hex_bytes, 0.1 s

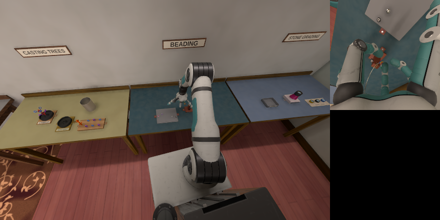R 147 866 688, 0 100 0, 19 -1 98, 25, tips 0 -20 133, 111 -36 131, 12 17 133, -12 17 133, -113 -36 129. Camera 1799, 0 81 58, 100 0 0

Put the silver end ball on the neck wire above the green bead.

8997568A3800800800D6E800800800800800800800800800800800800800800800
